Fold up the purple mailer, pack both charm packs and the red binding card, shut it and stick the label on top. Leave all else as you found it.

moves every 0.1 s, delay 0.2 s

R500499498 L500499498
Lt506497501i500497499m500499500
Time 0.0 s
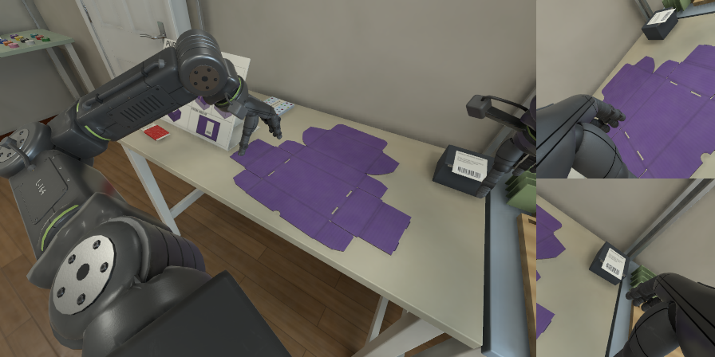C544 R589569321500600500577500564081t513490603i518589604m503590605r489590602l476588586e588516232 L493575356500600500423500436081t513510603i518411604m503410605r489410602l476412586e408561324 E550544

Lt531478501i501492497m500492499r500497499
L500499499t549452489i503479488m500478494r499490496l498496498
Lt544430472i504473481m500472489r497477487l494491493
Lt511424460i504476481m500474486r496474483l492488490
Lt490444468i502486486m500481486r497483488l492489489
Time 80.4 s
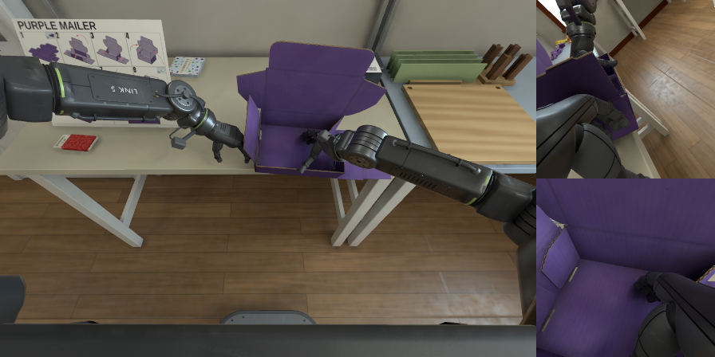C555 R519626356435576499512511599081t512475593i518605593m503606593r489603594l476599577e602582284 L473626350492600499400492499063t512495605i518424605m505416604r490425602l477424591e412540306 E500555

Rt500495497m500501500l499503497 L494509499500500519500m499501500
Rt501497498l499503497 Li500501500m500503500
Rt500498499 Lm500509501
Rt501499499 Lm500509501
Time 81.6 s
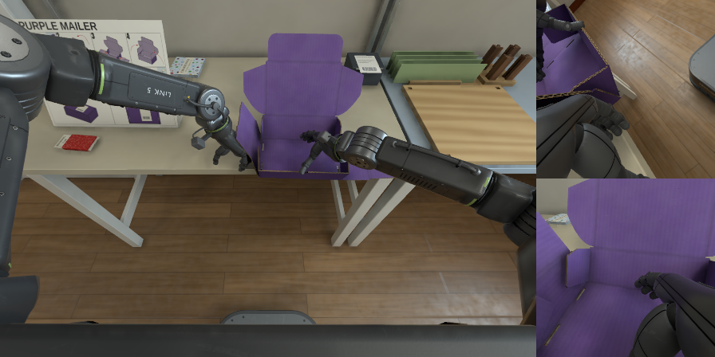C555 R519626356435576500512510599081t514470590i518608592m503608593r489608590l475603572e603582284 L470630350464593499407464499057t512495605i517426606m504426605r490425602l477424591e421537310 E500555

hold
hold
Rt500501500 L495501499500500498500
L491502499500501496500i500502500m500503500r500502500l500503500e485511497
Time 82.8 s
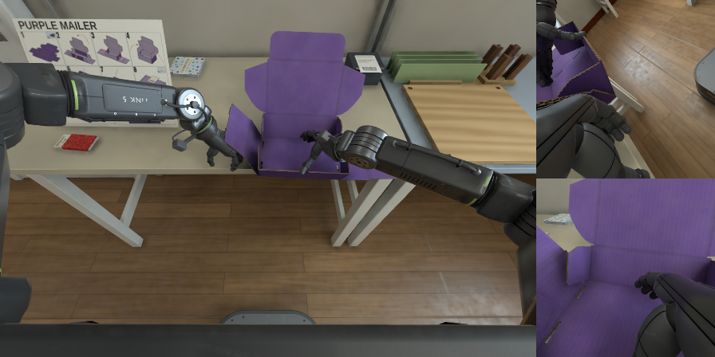C555 R519626356435576500512510599081t512471591i518608592m503608593r489608590l475603572e603582284 L465631350481598501402481505038t513485605i517434606m504435605r490434602l477435592e408546306 E500555

L505502498499504492500t500495500i500506500r500506500l500505500
L506501498500505493500t500495500i500506500m500506500r500506500l500505500
L505500498500505495500t500497500m500503500r500505500
Rt500501500 Lt501491498i500505499m500503499l500503500
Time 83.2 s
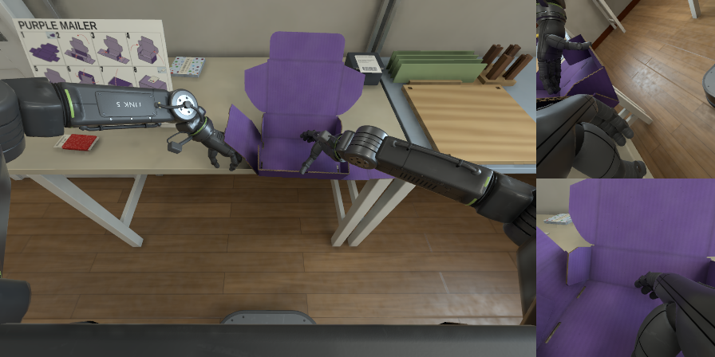C555 R519626356435576500512510599081t512471591i518608592m503608593r489608590l475603572e603582284 L467632350491600501401491509024t513478605i517442606m504442606r490442602l477441592e406551305 E500555

Lt500498500i500503500m500502500
Rt501501500 Lt500493498i500504499m500502499r500505500l500505500
Lt499500500i500501500m500502500r500503500l500502500
Lt500496500i500505500m500505500r500506500l500505500
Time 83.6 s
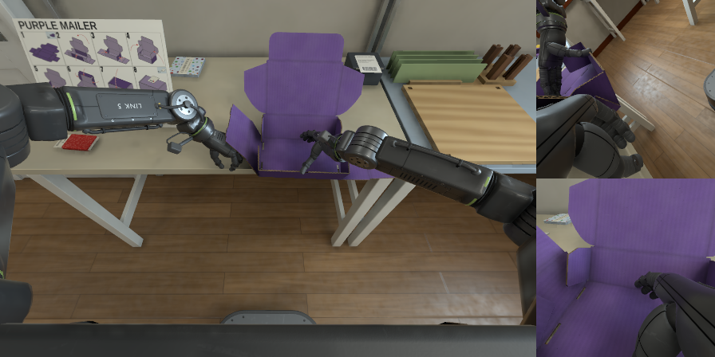C555 R519626356435576500512510599081t512471591i518608592m503608593r489608590l475603572e603582284 L468632350493600501401493512015t513473604i517447605m504445605r490446602l477445592e406552305 E500555

Lt500498501r500506500l500505500
Li500504500m500504500
Lt500496500i500505500m500505500r500506500l500505500
Rt501500501 Lt500495500i500505500m500505500r500505500l500505500
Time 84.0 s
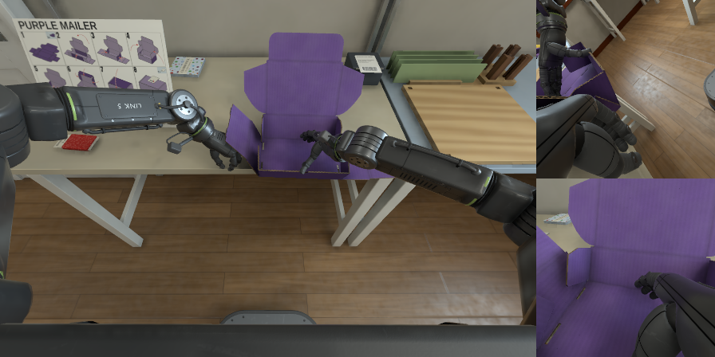C555 R519626356435576500512510599081t512471591i518608592m503608593r489608590l475603572e603582284 L468632350493600501401493512007t513470605i517451605m504450605r490453603l477450592e406552305 E500555

Lt500495500i500505500m500505500l500505500
Rt501501501 Lt500495500i500505500m500505500
Lt501490496i500506498m500503499
L500500499500500499500t503476489i499514494m500507497
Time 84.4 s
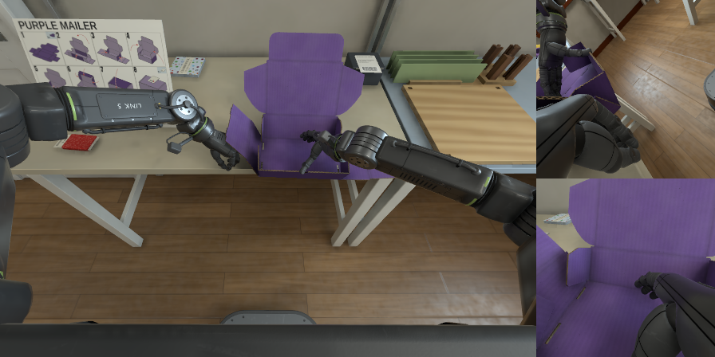C555 R519626356435576500512510599081t513471592i518608592m503608593r489608590l475603572e603582284 L468632350493600501401493512000t513466605i517456606m504456605r490458603l477456592e406552305 E500555

L499500499499500495500t503473486i498516493m500507496
L498499499499500491500t502483493i499512496m500504498
L497499499499500488500t501495498i499506498m500501500
Rt500499500 L497499499499500486500t500504501i498500500m500500501
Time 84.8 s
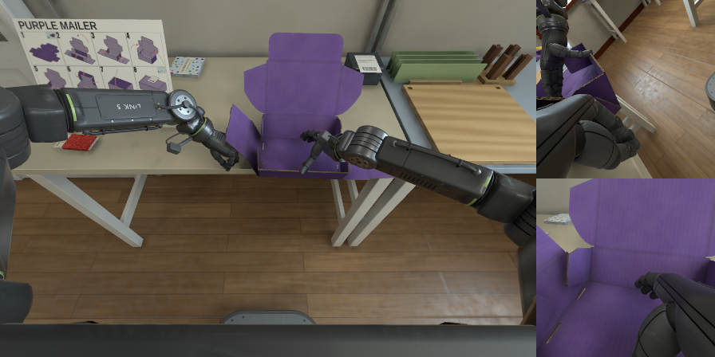C555 R519626356435576500512510599081t513472592i518608592m503608593r489608590l475603572e603582284 L467632350498600500401498512000t512458602i520459605m503458605r490458603l477456592e404554304 E500555

L498500499498500486500
L498500499498500488500t501500500m500502500
L499500499499500492500i500503499
Lt501499499i500502499
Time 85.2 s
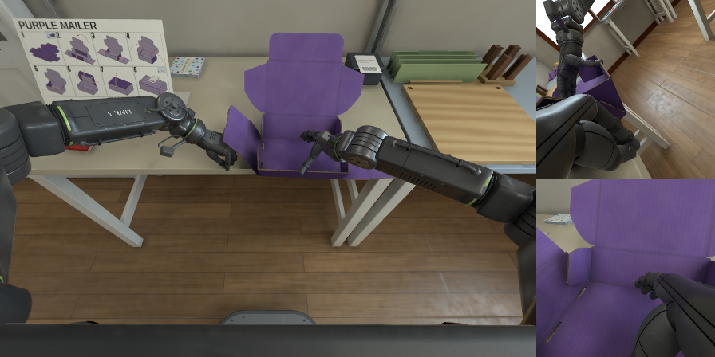C555 R519626356435576500512510599081t513471592i518608592m503608593r489608590l475603572e603582284 L467632350514599498402514512000t511461603i518457606m503457606r490458603l477456592e401560301 E500555

Lt501500499m500500499
Lt501499499
Lm500501499
Li500502500
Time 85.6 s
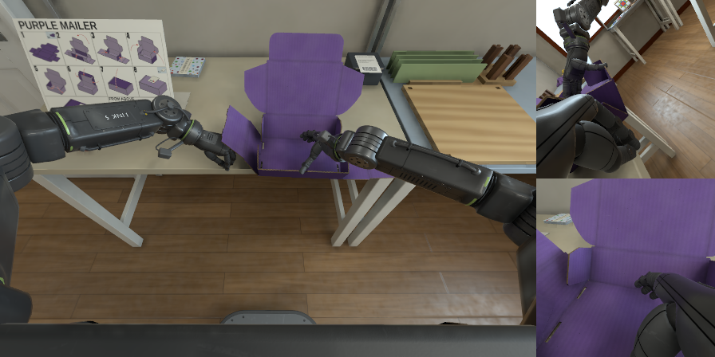C555 R519626356435576500512510599081t513471592i518608592m503608593r489608590l475603572e603582284 L467632350517599498402517512000t511461603i519457605m503458605r490458603l477456592e400562300 E500555

Lt500499500
hold
hold
L501499498t500499499
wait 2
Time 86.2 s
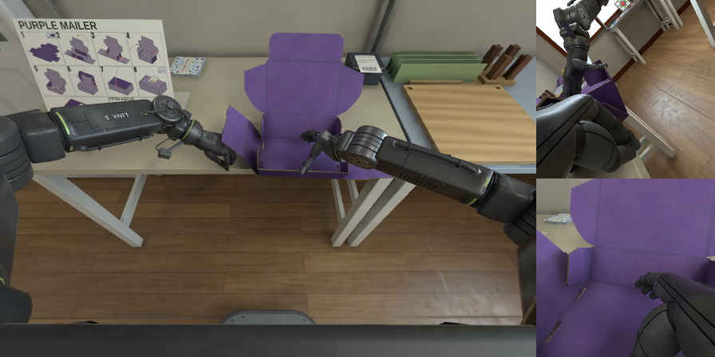C555 R519626356435576500512510599081t513471592i518608592m503608593r489608590l475603572e603582284 L467632350517598498402517512000t511461603i519458606m502458605r490458603l477456592e401562300 E500555

Rt498501500
Li500501500
Rt500501500
Rt501500500
R500496499t501497497i500502497m500503497r500503497l499502497 L501499499501500505500
R500489499 L503499499502500513500
R501479498 L503499499502500516500
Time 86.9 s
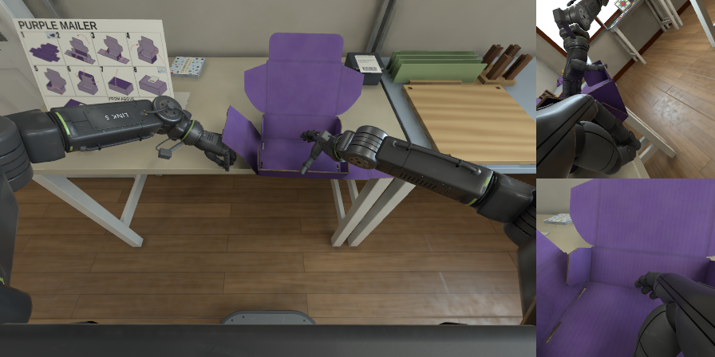C555 R519626356435576500512510599081t512471591i518608592m503608593r489608590l475604572e603582284 L468632350516599498402516511000t511462602i519458606m503458605r490458603l477456592e401561301 E500555

R501468496
R495464500503493495500t500506505i500495505m500495505r500495505l502495506
R483466509507479486500t500511509i500489509m500489509r500489509l502490510 Lm501500500
R472473516512467479500t500511509i500489509m500489509r500489509l502489510
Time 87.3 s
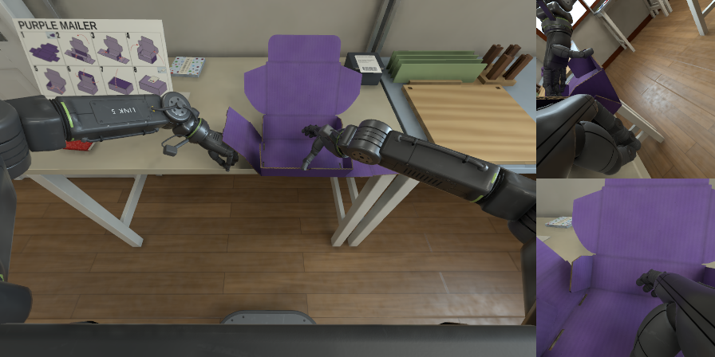C555 R519618355435576500512510599081t512469589i518610590m503611590r489611587l474604572e604578285 L468632350502600500401502512000t511462602i519458606m503458605r490458603l477456592e403556303 E500555

R466480520516461477500t500508506i500487508m500488508r500488508l500489509e468475538
R464487517519460479500t500505503i500488507m500488507r500488507l500496503e467478534
R463491514521460482500t500503502i500494503m500495503r500495503l500496503 Lm499500500
R463499510525458487500t500505503i500495503m500495503r500495503
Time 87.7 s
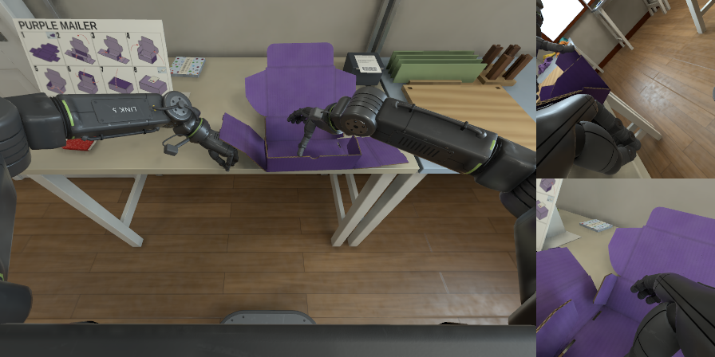C555 R511610360456590492476497597081t512480598i518596600m503597601r489598598l476591584e595570297 L468632350502600500401502512000t511462602i519458606m503458605r490458603l477456592e404556303 E500555

R463507506529455492500t500506503m500497501r500497502
R461518504530456497500i500499500m500499500
R457526503527462501500t500513503i500491503m500494501
R455527502520474502500t500503502i500499501m500499501r500499500
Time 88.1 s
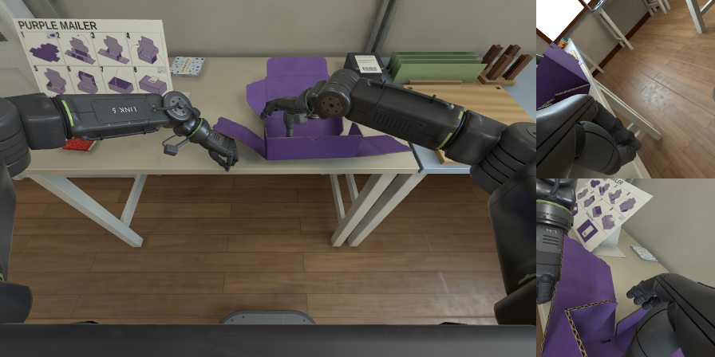C555 R498611364473596502430479568081t512486602i518590604m503591605r489591602l476588586e585570303 L468632350502600500401502512000t511462602i519458606m502458605r490458603l477456592e404556303 E500555

R455523500511486502500t500508502i500497501m500498501
R464515499505495501500t500496499i500504498m500501500 Lm501501500
R478508498i500504499
Rt501495499i502505498 L502498499500500501500
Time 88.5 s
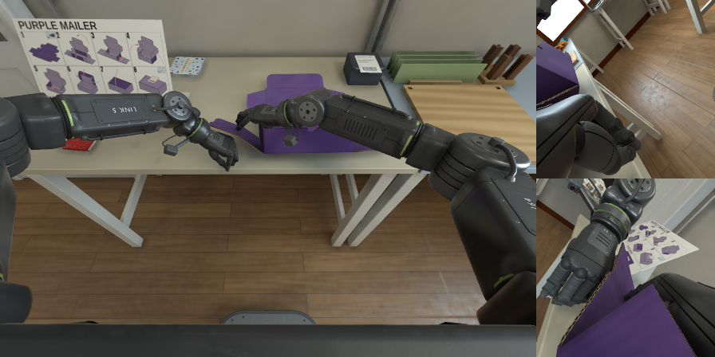C555 R483619366469594514414466539080t512494604i517585606m503589605r489589602l476588586e573578306 L468632350502600500401502511000t511462602i519458606m502458605r490458603l477456592e403556303 E500555

Ri503506498
Lt500499499
Rt504501500 L502498500
Rt503504501i504500500m500499500
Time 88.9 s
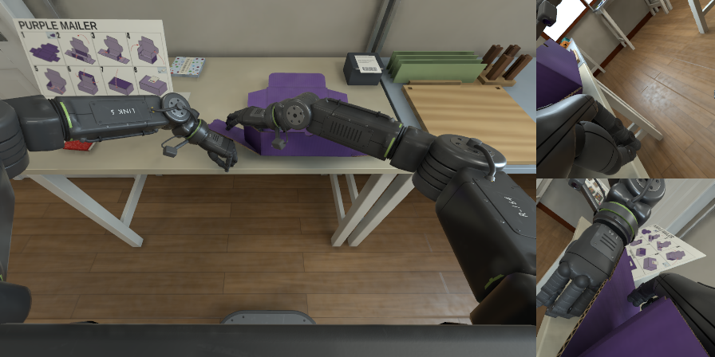C555 R480619366469594515414465538081t510488603i514589604m503589605r489589602l476588586e572578306 L467632350503600500401503510000t511462602i519458606m503458606r490458603l477456592e403556303 E500555

R502501497t502509503i503497502m500497501 L499498492t500505501i501496501m499495501r499495501l498495501
R508496499t502514504i503494502m500496501 L495498480t499523504i502478503m499476504r498476504l496482502
R515484503t502515504i502493503 L485496468t498544501i501458500m499461502r499463502l498465498
R519468508t501510502i501494502e511483502 L473494460t501542500i501460499m501463500r500463499l500467496
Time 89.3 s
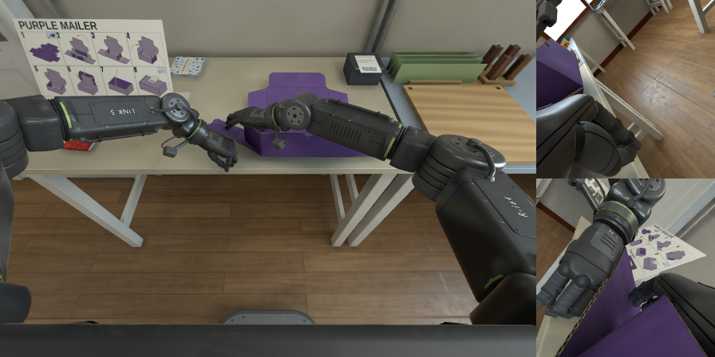C555 R480620366469594515414465538081t511491604i516590604m503587606r489589602l476588586e572578306 L467632349503600500401503511000t511464602i519457606m503456606r489455603l476454592e401555301 E500555

R518454512t500491498i500503499m500504499 L459488463t501531497i500470496r502476497l503474493
R516448514m500504499 L447481469i498484496m501487497r501487497l501487495
R516448514 L445473480t501505499r501493498l501493496
R517450512 L452466488
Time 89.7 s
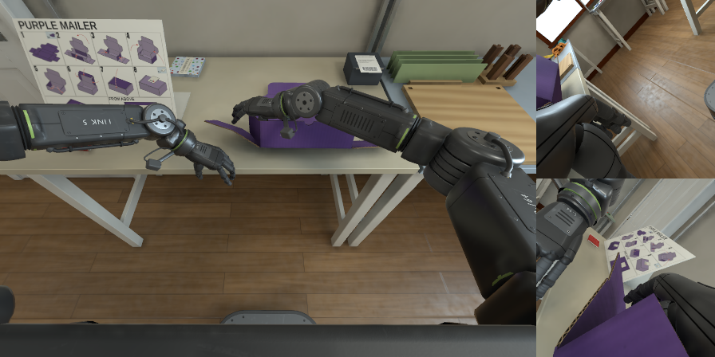C555 R486609369469594515414466538076t512498606i517585605m503587606r489589602l476588586e576571307 L457630337502600501401502511080t511509604i521417606m503416607r489416604l475417588e388551291 E500555

R523454509 L462457494
R531457506e514480498 L470448498l500498499
R539459503e520482494 L477446499t501499500i499500500
R545461499e525482491 L484451500
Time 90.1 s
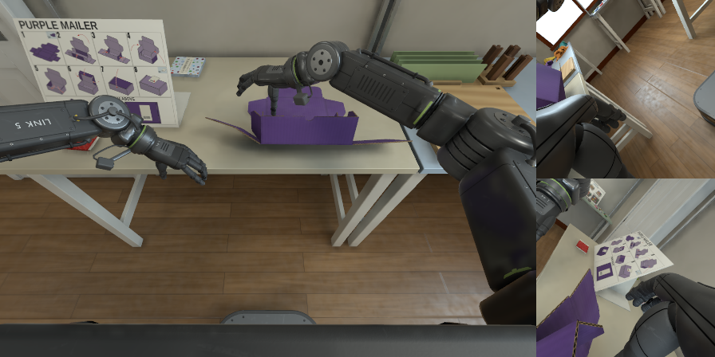C555 R494590374469594514414466538081t512490603i517588604m503589605r489589602l476588586e580564307 L440615333502600500401502511081t512511603i519411604m503411606r490411602l477415587e380547279 E500555

R544468497 L491465500
R539476496 L497480500
R528485496
R515492497
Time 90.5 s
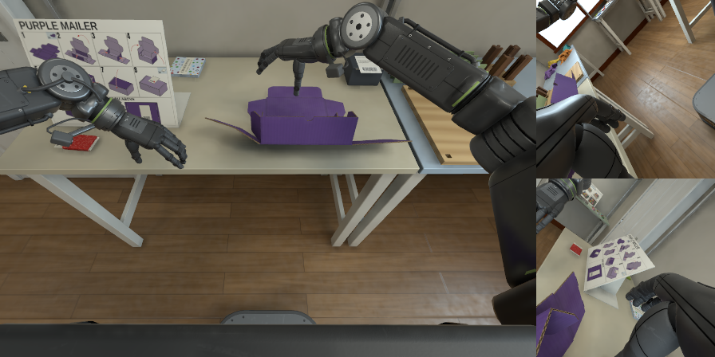C555 R508579374469594515414466538081t512490603i517588604m503589605r489589602l476588586e588559304 L435602333502600500401502511081t513510603i518411604m503411606r490411602l476413586e377543275 E500555

hold
L500500499
hold
hold
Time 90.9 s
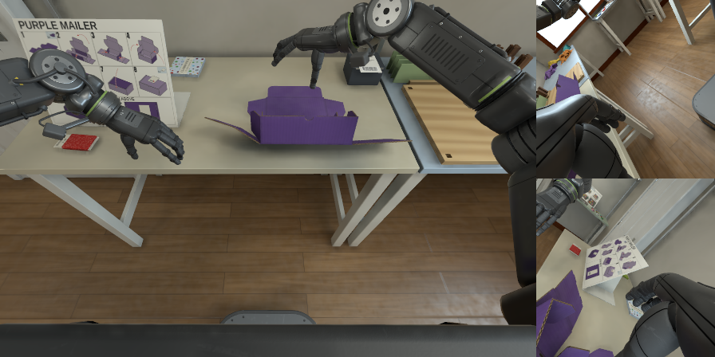C555 R512577373469594514414466538081t512490603i517588604m503589605r489589602l476588586e590559302 L436601333502600500401502511081t513510603i518411604m503411606r490411602l476413586e378543275 E500555

R501500499
R503500498498503499500t500502500m500496500r500497500l500498501
R511499496492515495500t500507501i500494501m500491500r500491500l500494503
R521499494485530490500t500511501i500491501m500488500r500488500l500492504
R531499491477544485500t500514501i500490501m500488500r500489500l500495503
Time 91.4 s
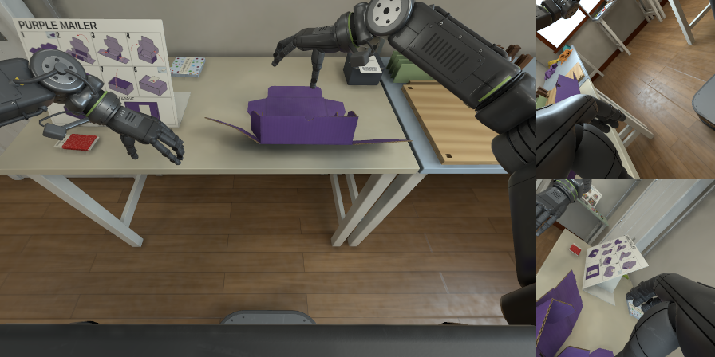C555 R512577373470594514415467540081t512492604i517588604m503587605r489588602l477587586e591557302 L436602333502600500401502511081t513510603i518411604m503411606r490411602l476413586e378543275 E500555

R537499489473552483500t500512500i500489500m500488500r500489500
R537499488473553483500t500511500i500488500m500488500r500488500l500496502e496463500
R534500489476549484500t500505500i500489500m500495500r500495500l500491502e489459502
R529501489479541486500t500505500i500495500m500495500r500495500l500488502e486458502
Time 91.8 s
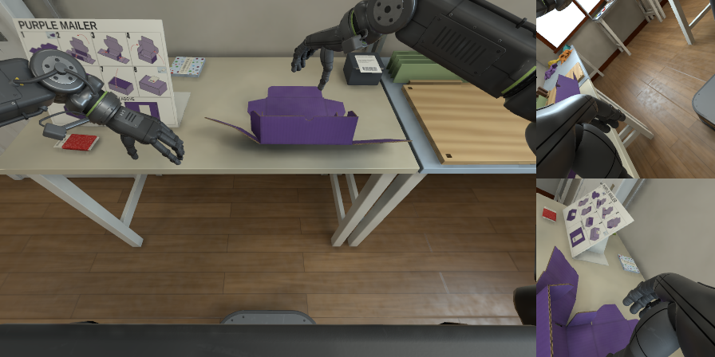C555 R523577370489599497443496582055t512506605i517575605m503572605r489573602l476581590e594546300 L435602333502600500401502511081t513510603i518411604m503411606r490411602l476413586e377543275 E500555

R525502489483533488500t500501500i501500500m500499500e485462501
R520502489487524491500t501509499i500497500m500497500e489471499
R514507489491516493500t500501500i500498500m500499500e492478498
R508524488495509496500t500505500i500496500m500498500e496484497
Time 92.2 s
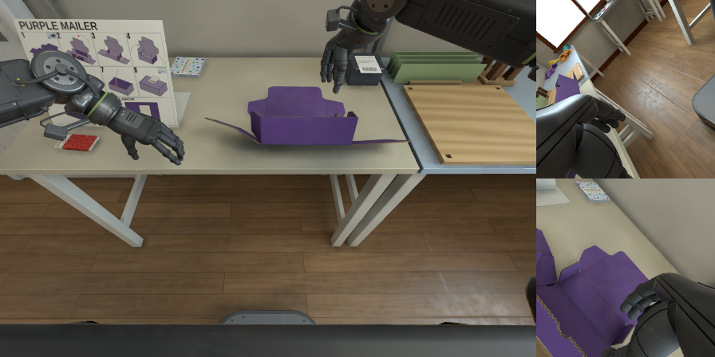C555 R533578366498597476489524597043t512511605i518568605m503566605r489567602l477568592e590533300 L436602333502600500401502511081t513510603i518411604m503411606r490411602l476413586e378543275 E500555

R504539487t501511498i500492499m500495499r500497500l500497500e499493498
R501543487t500502500i500498500m500499500e502502499
R501535489t500508498i500495499m500497499r500493500l500493500
R500526490t499499501i500498501m500498501r500497500l500498500
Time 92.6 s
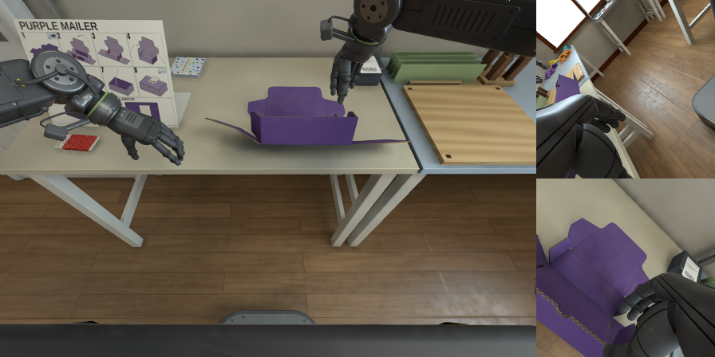C555 R536587362500595470501530595030t513520604i517562605m503563605r489565602l476567592e590529299 L436602333502600500401502511081t513510603i518411604m503411606r490411602l476413586e378543275 E500555

R501521492t500502500i500496500m500496500r500494500l500495500
R500517493t500500501i500496500m500496500r500494500l501495500
R501512495t500503501i500494500m500495500
R500507496m500496500r500494500l500495500
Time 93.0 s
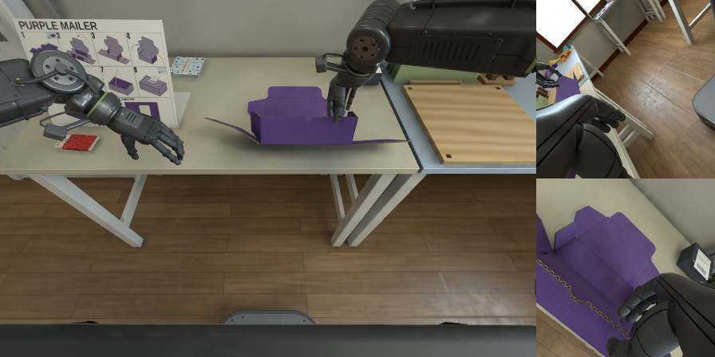C555 R536597359500595470501530595025t513521604i517558605m503560605r489559602l476561592e591532299 L436602333502600500401502511081t513510603i518411604m503411606r490411602l476413586e378543275 E500555

Rt500504500i500495500m500496500r500494500l500495500
Rt500505500i500494500m500495500r500494500l500495500
Rt500506500i500494500r500494500l500494500
Rt500505500i500494500m500496500r500494500l500494500
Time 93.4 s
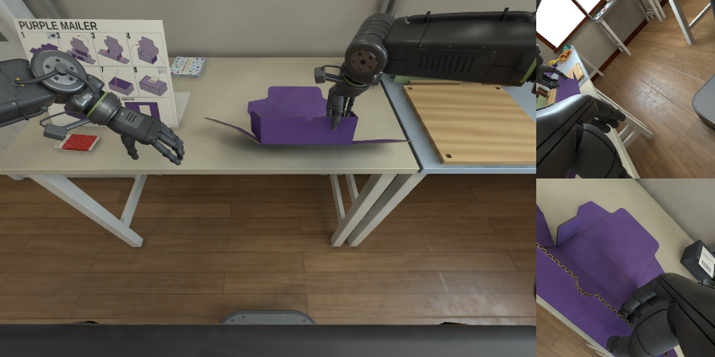C555 R536599358500595470501530595015t513525605i517552605m503554605r489551603l477554592e591533299 L436602333502600500401502511081t513510603i518411604m503411606r490411602l476413586e378543275 E500555

Rt500505500i500494500m500495500r500494500l500494500
R499502495503500500500t500506500i500494500m500495500r500495500l500494500
R497505490505500500500t500505500m500495500l500495500
R494508485507500500500t500501499m500495500
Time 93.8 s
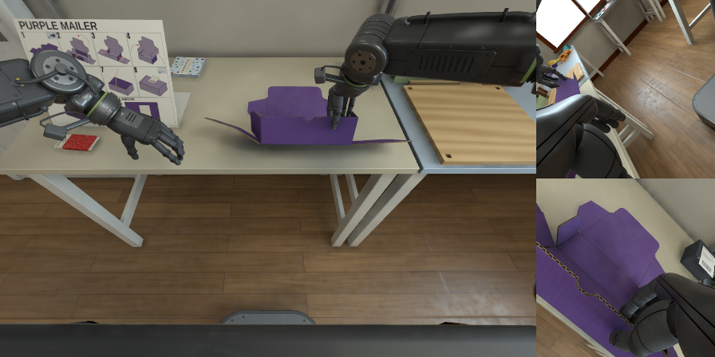C555 R536599358500595470501530595004t513531605i517546606m503550605r489545603l477548592e591533299 L436602333502600500401502511081t513510603i518411604m503411606r490411602l476413586e378543275 E500555

R491510484507500501500m500495500
R488511483508500501500t500509497i500495498m500499499r501497499l500497500 L500499499
R486512484508500500500t502523491i499488495m500497497r501496498l500496500
R484512484509500500500t504535483i498482492m501495496r501495498e495501504
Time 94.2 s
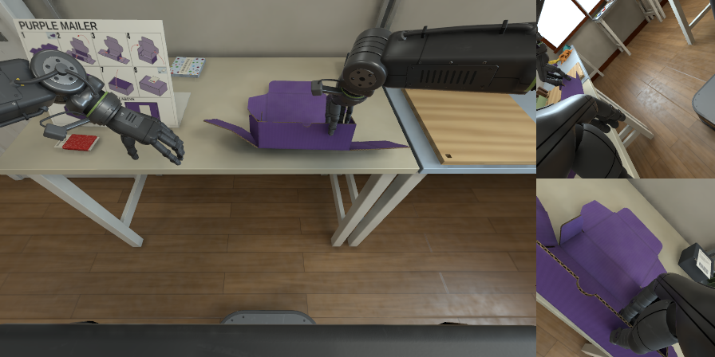C555 R533602354500598478501522598001t513530605i518544606m503544605r489543603l477544592e593534298 L436602333502600500401502511081t513510603i518411604m503411606r490411602l476413586e378543275 E500555

R482513484509499500500t505537479i497479489m501493496r501495497e492502506
R481513484509499500500i497477488l501498499
R480515484509500500500m500493496r501495497
R479515485509500500500
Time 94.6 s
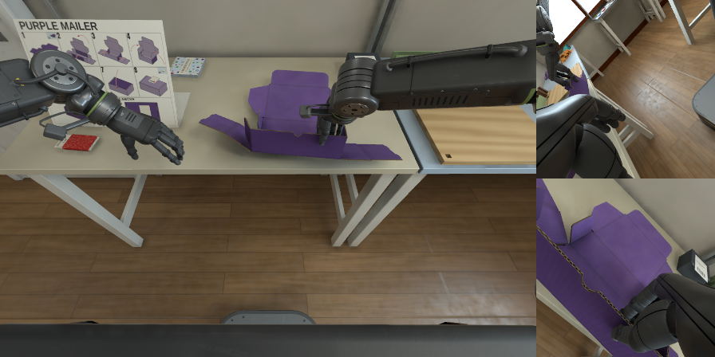C555 R528607349500599488501512599000t514534604i518544606m504544604r490542602l476540592e592534299 L435602333502600500401502511081t513510603i518411604m503411606r490411602l476413586e378543275 E500555

R480516485509500500500i497476487r500497498
R480516486509500500500
R481517487509500500500
R482517487510500500500
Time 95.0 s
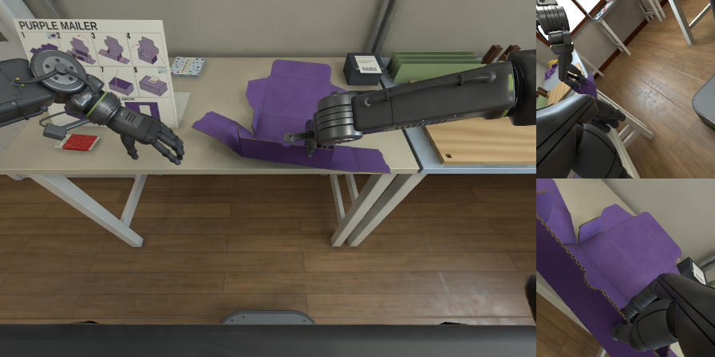C555 R521612345500600499501501600000t514535605i518545606m504543604r490541601l477539591e587538303 L435602333502600500401502511081t513510603i518411604m503411606r490411602l476413586e378543275 E500555

R484518487510499500500e483516511
R487518488510500500500e483517510
R489519489510500500500e483518509 Le501497502
R492519490510500500500t503534480i497474487m500494497r501499500e486521508
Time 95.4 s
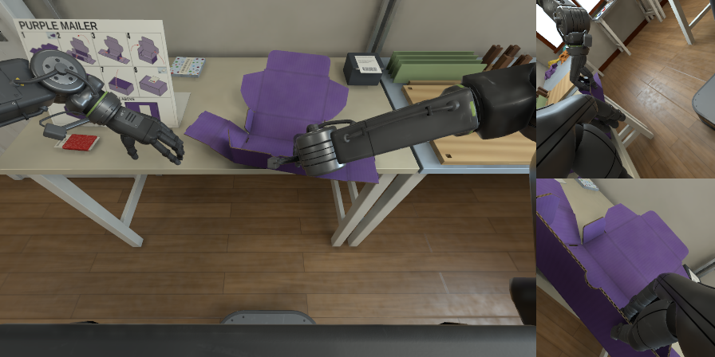C555 R514618341500599511501489599000t514535604i518545606m504543604r490541601l477539591e581543307 L435602333502600500401502511081t513510603i518411604m503411606r490411602l476413586e378543275 E500555

R495518492510500500500e488518507
R498513494e492513504
Re496505502
hold
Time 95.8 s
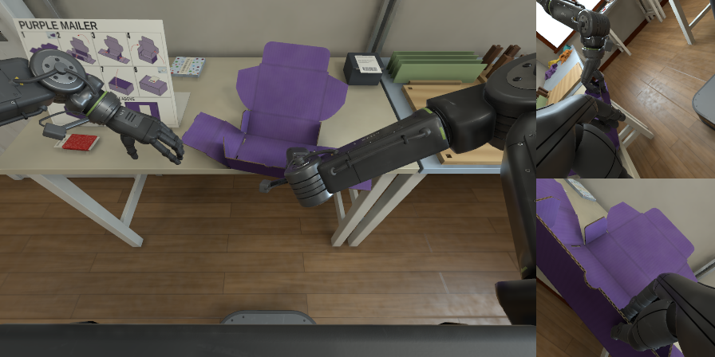C555 R511625339501597523501477597000t514535605i518545606m504543604r490541601l477539591e576550310 L435602333502600500401502511081t513510603i518411604m503411606r490411602l476413586e378542275 E500555

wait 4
R501499499
hold
hold
R501499498 L515500501t500491502i500503501m500503500r500503500l500502501
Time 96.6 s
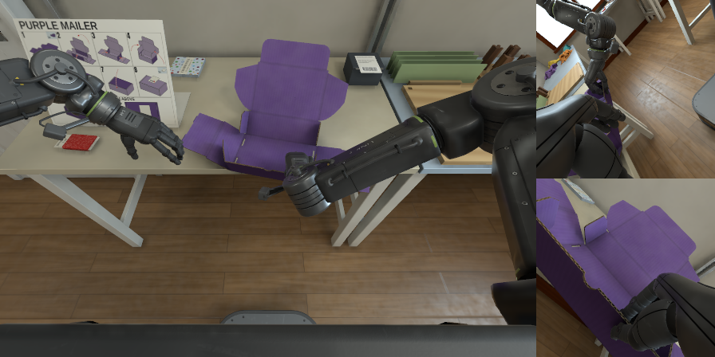C555 R511626338501597524501476597000t514535605i518545606m503543604r490541601l477539591e576550310 L435602333502600500401502511081t513510603i518411604m503411606r490411602l476413586e378542275 E500555

L530501505t500486502i500509501m500508500r500509500l500507503
Rt502534479i497474486 L547503511500501501500t500484501i500512501m500511500r500512500l500508504
L557506516i500512500m500511500r500511500l500504502
L563509520t500497500i500508500m500510500r500505500l500502501
L565512522501501500500t500498500i500504500m500504500r500504500l501505502
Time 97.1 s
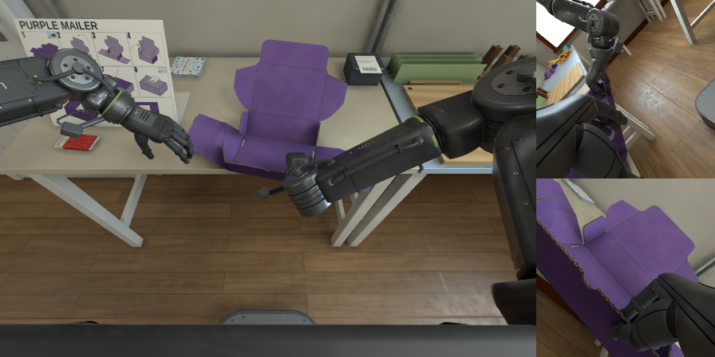C555 R511625338501597524501476597000t514535605i518545606m503543604r490541601l477539591e576550310 L446603336501600499401501512063t513496605i518422606m503420606r490421602l476419589e384541284 E500555

L564513524501501500500i500499500m500499500r500504500l500506502
L562516526t500499500i500501500m500502500
L560520527501501500500
L556524529l500501500
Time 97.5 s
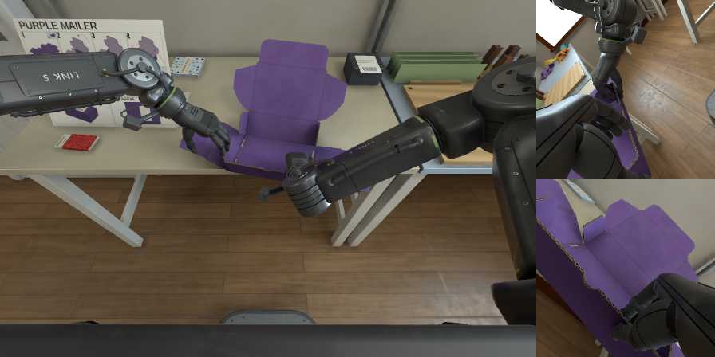C555 R511625338501597524501476597000t514535605i518545606m503543604r490541601l477539591e576550310 L470608345500600499401500513055t513493605i518426606m503425606r490427602l477425592e399542299 E500555

Rt502534480r499500500 L544533531
L530541530
L514546517502500500500
L503546502
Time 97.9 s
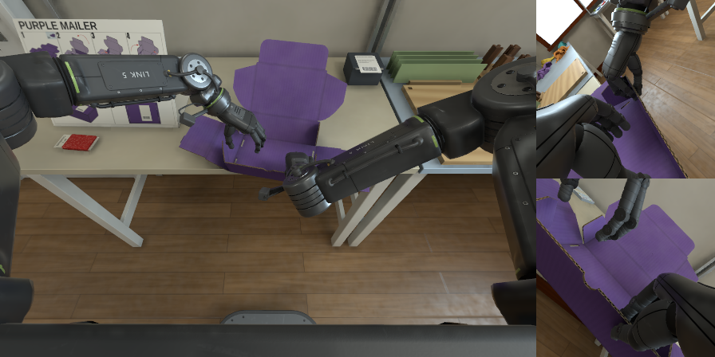C555 R511625338501597524501476597000t514535605i518545606m503543604r490541602l477539591e576550310 L485616354500600499401500514053t513493605i518428606m503428606r490428602l477426592e417550310 E500555

L497542489
L495537484
R500499499 L496526483
R500499499500499500500 L496515484
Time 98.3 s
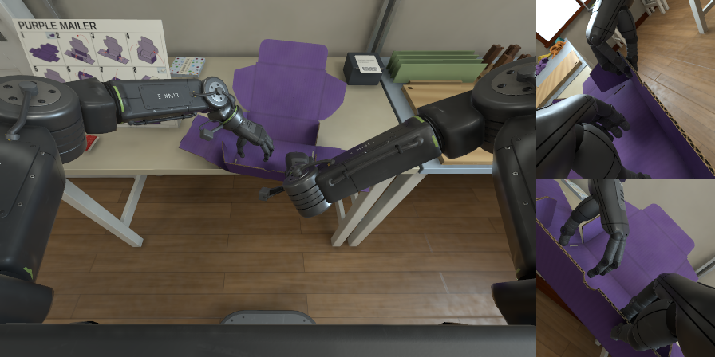C555 R511625338501597524501476597000t514535605i518545606m503543604r489541602l477539591e576550309 L487632355500600500401500515053t513493605i518428606m503428606r490428602l477426592e419559310 E500555

R501499499500497500500 L497506486500498500500
R501499499500496500500 L497502488500496500500e492494497
R502499499500494500500 L497501489500494500500m501500500e493493498
R501499498500492500500 L497501489500493500500e493493498
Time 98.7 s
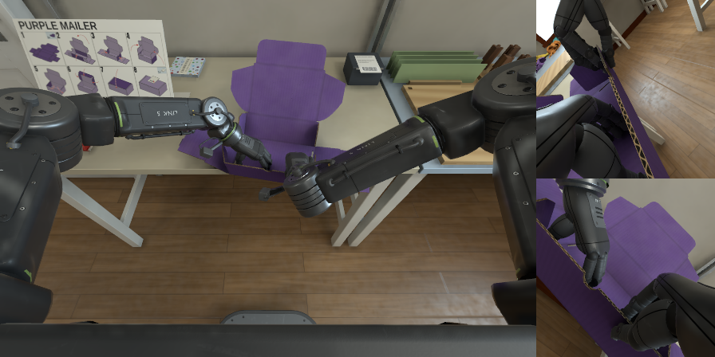C555 R511626338500597524499476597000t514535605i518544606m503543604r489541602l477539591e577550309 L486637351500600500401500513053t513493605i518428606m503428605r490428602l477426592e416559309 E500555

R502499498501491500500t501534480r501498500l501499500 L498501489500492501500e494492498
R502498498500490500500 L498501489499491501500i500501500e496491499
R502498499500491501500 L498501490499491500500
R502499499500491501500i497473485 L498501490500491500500
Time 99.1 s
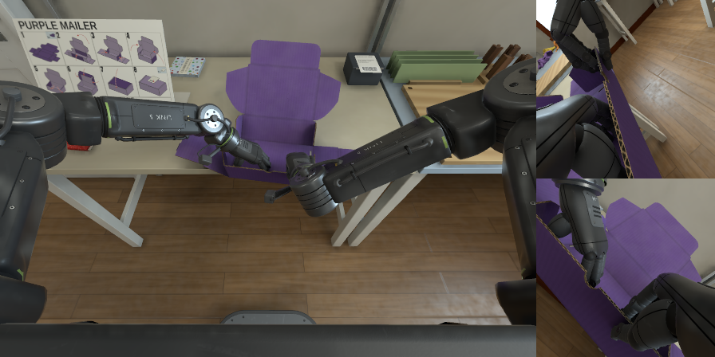C555 R512626338498597524491476597000t514535605i518545606m503543604r490541602l477539592e580549308 L485637347500600501400500504053t512493605i517428606m503428605r490428602l477426592e413556308 E500555

R501499499500492500500 L498501491500492500500
R501499499500494500500 L499501493500494501500i501501499
R500498499500496500500 L499501495
L499500498t501503500i500497500m500496500r500497500l500497500
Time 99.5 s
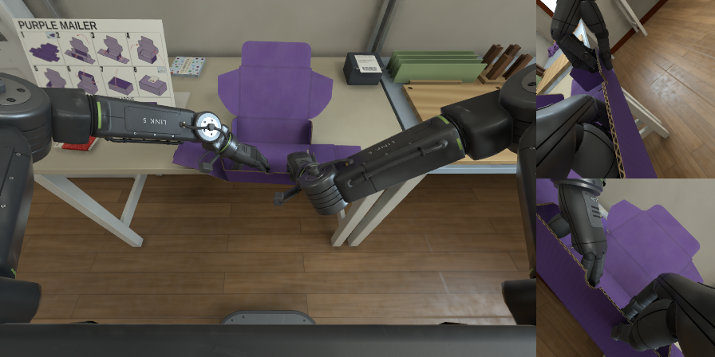C555 R512626338495597524481476595000t514535605i518545606m503543604r490541602l478538591e583548307 L484637345500600501400500494053t512493605i517428606m504428605r490428602l477426592e412552308 E500555

L499498503t501510499i500491500m500489500r500491500l500493498
R500499499 L500495510t501518499i499488501m500482500r500488500l500489496
L506491523t500516498i500488500m500480499r500488500l500490495
L511489535t500509499l500493496
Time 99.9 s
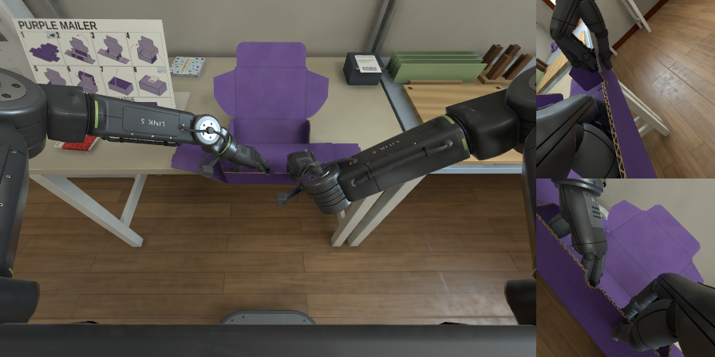C555 R512625338495597523479476595000t513535605i518545606m503543604r490541602l478538591e583547306 L484637345500600500400500492063t513499604i518423605m504423605r490422603l477422590e412551308 E500555

L512493545t500502500i500495499m500497500r500494500
L508499547m500503501
L504505535
L501509519
